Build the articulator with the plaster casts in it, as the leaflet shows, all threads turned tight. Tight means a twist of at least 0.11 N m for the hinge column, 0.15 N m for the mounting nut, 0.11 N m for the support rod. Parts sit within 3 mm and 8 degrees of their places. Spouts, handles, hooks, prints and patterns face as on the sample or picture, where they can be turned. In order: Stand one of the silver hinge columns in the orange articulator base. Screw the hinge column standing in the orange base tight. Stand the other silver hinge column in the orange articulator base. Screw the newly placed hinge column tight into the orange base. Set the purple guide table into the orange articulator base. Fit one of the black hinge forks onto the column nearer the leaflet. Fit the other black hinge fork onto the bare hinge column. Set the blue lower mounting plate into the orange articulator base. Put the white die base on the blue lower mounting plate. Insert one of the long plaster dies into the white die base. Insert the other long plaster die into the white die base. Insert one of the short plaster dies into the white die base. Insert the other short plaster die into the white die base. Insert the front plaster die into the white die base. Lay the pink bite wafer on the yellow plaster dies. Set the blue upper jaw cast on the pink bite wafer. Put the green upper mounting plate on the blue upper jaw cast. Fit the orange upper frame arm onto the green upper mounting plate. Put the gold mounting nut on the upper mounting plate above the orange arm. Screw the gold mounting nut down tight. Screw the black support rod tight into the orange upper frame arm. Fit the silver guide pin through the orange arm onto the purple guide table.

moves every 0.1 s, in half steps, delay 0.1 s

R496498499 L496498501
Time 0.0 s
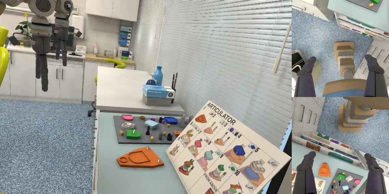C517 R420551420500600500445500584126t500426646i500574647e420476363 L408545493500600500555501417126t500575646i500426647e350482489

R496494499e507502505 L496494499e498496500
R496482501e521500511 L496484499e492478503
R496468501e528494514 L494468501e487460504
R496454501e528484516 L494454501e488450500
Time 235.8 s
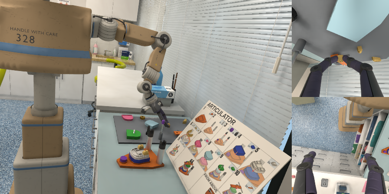C517 R362520419500600500594500533126t500426646i500574647e308451425 L545613506565576494509501600009t500513645i500488646e522511541

L492516503499484490500t500483492i500525487
L497510506501490494500t500481490i500528484
L499504506502496498500t500483492i500525487
Lt500489495i500517492
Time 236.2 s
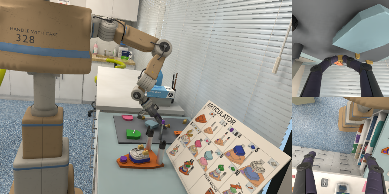C517 R362520418500600500594500533126t500426646i500574647e308451425 L543617506571571501497502600008t500512645i500488645e523520529

Lt500493497i500512495
hold
hold
hold
L498498502
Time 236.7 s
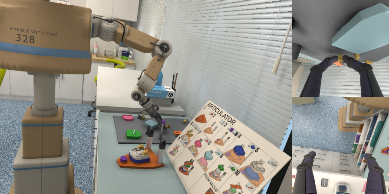C517 R362520419500600500594500533126t500426646i500574647e308451425 L544617506571570502496501600009t500513645i500488646e523520528

hold
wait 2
L498504502502500488500
L498510502503500480500
L496514501502500484500t500490496i500513494
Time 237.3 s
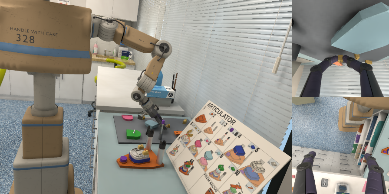C517 R362520419500600500594500533126t500426646i500574647e308451425 L544617506571570502496501600009t500513645i500488646e523522527

L498510502t500491496i500512495
L498506502t500492497
L498504502
L498502502
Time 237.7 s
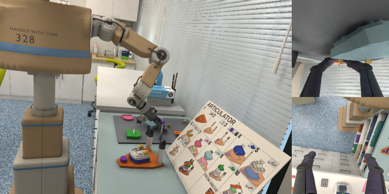C517 R362520419500600500594500533126t500426646i500574647e308451425 L544620506577564503496500600009t500513645i500487646e521529523

Lt500490496i500513494
Lt500488495i500517493
Lt500486494i500520491
Lt500489495i500516493
Lt500496499i500505498
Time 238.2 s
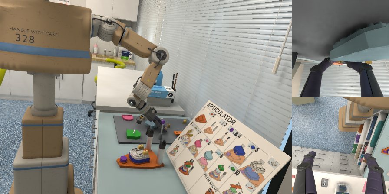C517 R362520419500600500594500533126t500426646i500574647e308451425 L544620507577563503496499600008t500513645i500488645e521529523

L498498502t500501500i500499500
Lt500504500i500497500
L498496502t500505500i500496500
L498484502t500505500
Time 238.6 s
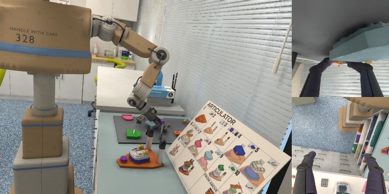C517 R362520419500600500594500533126t500426646i500574647e308451425 L544620507577563503496500600012t500514645i500485646e521529523

L498472502499496504500
L498462500498482514500t500502500i500498500
L502458498495464524500t500502501i500498501e504478497
L506460501492448531500e513456494
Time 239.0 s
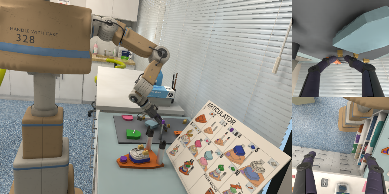C517 R362520419500600500594500533126t500426646i500574647e308451425 L544616507572569509488500599020t500519645i500482646e521528526

L506468499489440537500i500498501
L506476501482434542500i500499500
L504482501476432541500
L504486501471432538500
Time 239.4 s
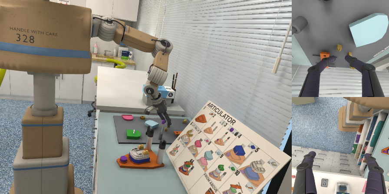C517 R362520418500600500594500533126t500426646i500574647e308451425 L545610507543586526447501585023t500520646i500480647e524519528

L504488501467432536500
L506492503462432531500
L503496504458434527500
L503498506457434520500
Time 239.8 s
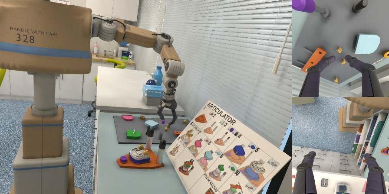C517 R362520419500600500594500533126t500426646i500574647e308451425 L545610507510598517413500550023t500520646i500480646e524511535

L501502508458436514500
L501506508458442509500
L497508506463450505500
L497510506473466502500
